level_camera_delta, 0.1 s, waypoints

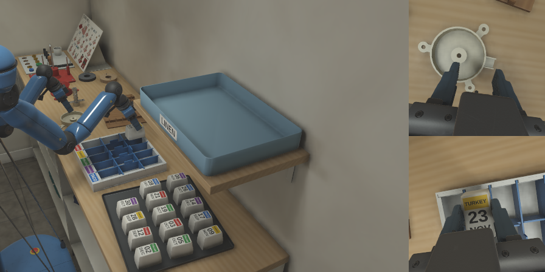R -264 1006 1643, 37 90 22, 50 0 -87, 46. L -634 1030 1823, 34 92 20, 51 0 -86, 55. Base. Camera 1141, 3 54 84, 100 -6 0

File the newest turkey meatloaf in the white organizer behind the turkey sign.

R501538498501501500497 L501500500500500500500 B500500500
